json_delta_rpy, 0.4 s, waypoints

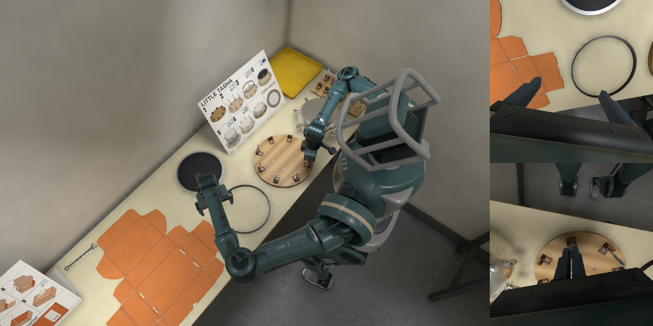R 283 -109 85, -1 -1 -100, -26 97 -1, 5. L 481 308 165, -1 1 -100, -58 -82 0, 110. Base. Camera 68 611 1381, 30 -38 -88, -84 -53 -6

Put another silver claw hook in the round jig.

{"right": {"position": {"x": -1.0, "y": 0.4, "z": -0.2}, "rotation": {"roll": 0.1, "pitch": 0.0, "yaw": 0.0}, "grip": 0.18}, "left": {"position": {"x": -0.1, "y": 0.0, "z": 0.2}}}
